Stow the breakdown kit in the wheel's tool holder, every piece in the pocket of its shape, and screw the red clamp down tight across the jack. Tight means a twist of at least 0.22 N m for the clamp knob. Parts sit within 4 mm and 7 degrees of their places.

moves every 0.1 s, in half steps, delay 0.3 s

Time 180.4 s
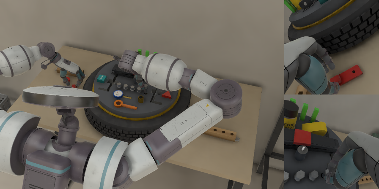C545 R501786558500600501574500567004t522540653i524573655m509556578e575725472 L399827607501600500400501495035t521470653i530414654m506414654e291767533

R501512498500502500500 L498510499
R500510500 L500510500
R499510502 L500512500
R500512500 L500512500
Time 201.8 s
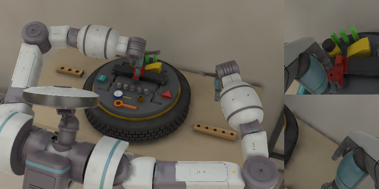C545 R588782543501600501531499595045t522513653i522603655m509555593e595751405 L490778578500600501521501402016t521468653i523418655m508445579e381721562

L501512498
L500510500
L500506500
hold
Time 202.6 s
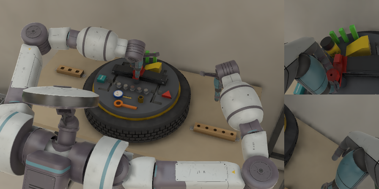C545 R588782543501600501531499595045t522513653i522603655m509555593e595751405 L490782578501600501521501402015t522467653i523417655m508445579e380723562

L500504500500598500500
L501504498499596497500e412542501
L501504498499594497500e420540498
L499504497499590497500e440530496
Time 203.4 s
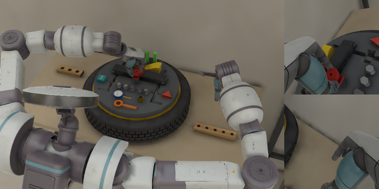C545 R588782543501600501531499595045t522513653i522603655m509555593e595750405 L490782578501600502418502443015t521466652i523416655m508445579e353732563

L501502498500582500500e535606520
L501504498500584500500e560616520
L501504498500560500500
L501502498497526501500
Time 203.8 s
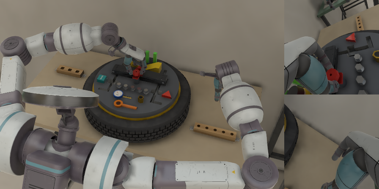C545 R588782543501600501531499595045t522513653i522603655m509555593e595750405 L490781579502600502400502497016t521466653i523417655m508444579e351743564

L499502497499506502500
hold
L500500500500500500500
hold
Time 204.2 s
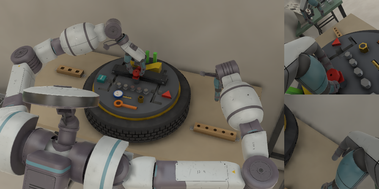C545 R588782543501600501531499595045t522513653i522603655m509555593e595750405 L490782579502600501405502531016t521467653i523417654m508444579e359758567

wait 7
Lt502492498i501509498
Lt500499500i500501500
Lt500501500i500499500
L500500500
Lt500501500i500499500
hold
Lt500504500i499496500
Lt501507500i499493500m500501506
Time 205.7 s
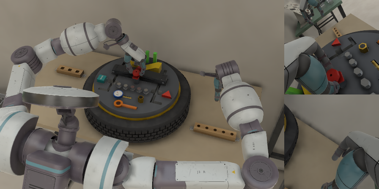C545 R588782543501600501531499595045t522513653i522603655m509555593e595750405 L490781579502600501405502531019t521469653i523415655m508444579e359758567

Li499495500m500502509
Lt501503500m500502509
Lm500500507
Lm500501504
L497500501500500504500t500502500i500497500m500500503
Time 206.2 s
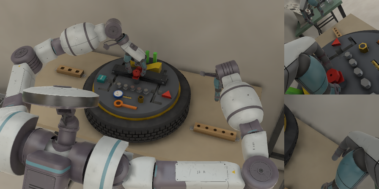C545 R588782543501600501531499595045t522513653i522603655m509555593e595750405 L490782579502600501405502531027t522476653i522409655m508446586e359758567

L495498502500498512500t500505500i500494500m500500502
L495498502501498514500t500509500i500491500m500499502
L496498500t500510500i500490500
L496498500502500505500
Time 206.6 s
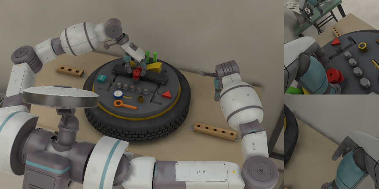C545 R588782543501600501531499595045t522513653i522603655m509555593e595750405 L490782579500600501405500531029t522476653i522408655m508446591e360758567

L495496502502500508500
L495494502504500509500
hold
L489500496501498503500
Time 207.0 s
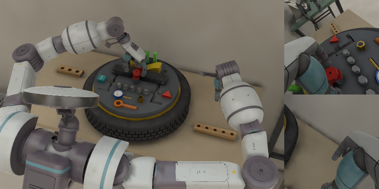C545 R588782543501600501531499595045t522513653i522603655m509555593e595750405 L488781579493600502405493530044t522486653i522397655m508446593e362755567

L470502483499494502500
L455500479500488500500
L451498481500486500500e443496491
L454498492500486500500i500503500e444490489
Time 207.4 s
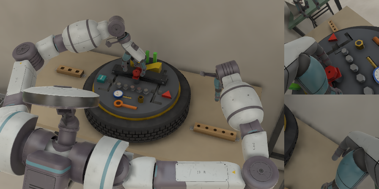C545 R588782543501600501531499595045t522513653i522603655m509555593e595750405 L486781578489599503405489529045t522487653i522397655m508446593e362753567

L457500508500486500500i499506500
L465502526500486500500i499506500
L477502540500486500500i499506499
L497502546500484500500i498502499
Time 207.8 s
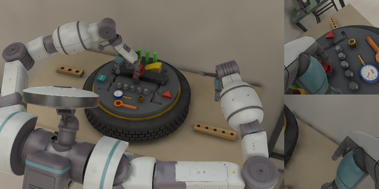C545 R588781543501600501531499595045t522513653i522603655m509555593e595751405 L477780575489599503403489520047t522487653i522393655m508446593e351752566

L518504540500484500500
L535504527500486500500i498496500
L544502511500486500500i498494500
L545502493500486500500i499491500e535484506
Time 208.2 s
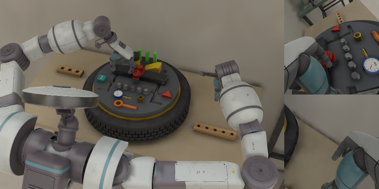C545 R588781543501600501531499595045t522513653i522603655m509555593e595751405 L473780582490599501401490510043t522487653i522403654m508446593e346752564

L543502474500486500500i499490500
L532500460502486501500i499492500
L519500451502488501500i500495500
L503498451500488500500i501500501
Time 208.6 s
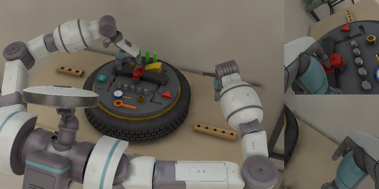C545 R588782543501600501531499595045t522513653i522603655m509555593e595750405 L481781584490599500401490500044t522487653i521400654m508446593e352751566

L489500455500488500500i501503501
L474500465500488500500i502505501
L463500477500488500500i501506500e458490490
L457500491498486499500i501508500e454490488
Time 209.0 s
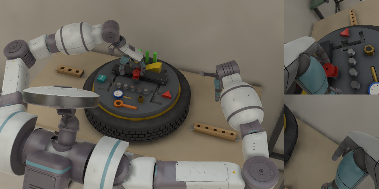C545 R588782543501600501531499595045t522513653i522603655m509555593e595750405 L484781575489599499401489490049t522487653i520390654m508446593e354749566

L457500510498486499500i500509500
L465500529500486500500i499507500
L481502542500484500500i498503500
L500502544499484502500
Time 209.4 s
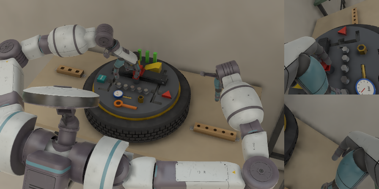C545 R588781542501600501531499595045t522513653i522603655m509555593e595750405 L477781570490599498402490481046t522487653i523395655m508446593e346747564

L521504540499484502500i498497500
L535502527500486500500i498494500
L544502511502486501500i499492500
L548502493502486501500i499491500e543484509
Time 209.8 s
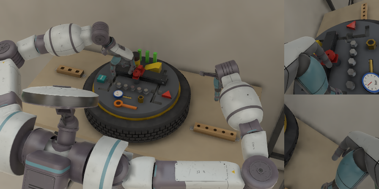C545 R588781543501600501531499595045t522513653i522603655m509555593e595750405 L473781578490599497405490471042t522487653i522404655m508446593e342747563

L546500476500488500500i500491499e540482507
L535500462500488500500e528486504
L521498455500488500500e520486502
L506500453500488500500i501502500e503488499
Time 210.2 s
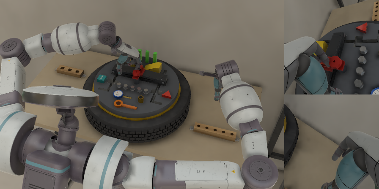C545 R588782543501600501531499595045t522513653i522603655m509555593e595750405 L482781580490599496409489461046t522487653i520395655m508446593e349745564

L491500456501488498500i502505501e489488496
L475500463500488500500i502507501
L463498477500486500500i501508501
L458500492500486500500i500509501
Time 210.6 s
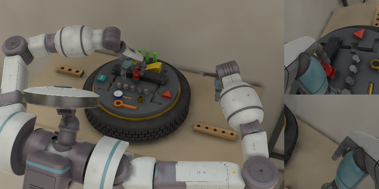C545 R588782543501600501531499595045t522513653i522603655m509555593e595751405 L485781571491599495413490453049t522487653i520390654m508446593e353742565

L458500513500486500500i499507500
L466500531499484502500i498504500
L484502541499484502500
L505502544499486502500i498497500
